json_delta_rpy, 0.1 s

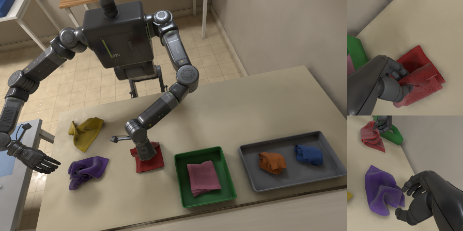R 521 -419 127, 14 21 -97, 53 81 26, 39, tips 15 20 124, 21 74 125, 4 74 125, -12 75 121, -28 77 109. L 518 23 80, -44 -3 -90, -90 -5 44, 4, tips 19 -39 123, 24 -59 125, 3 -57 125, -12 -52 122, -28 -54 109. Base. Camera 824 210 910, -50 -2 -87, 14 99 -10

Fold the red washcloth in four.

{"left": {"position": {"x": 6.6, "y": 0.3, "z": -7.8}, "rotation": {"roll": 0.3, "pitch": 1.5, "yaw": 0.0}, "grip": 0.00}}
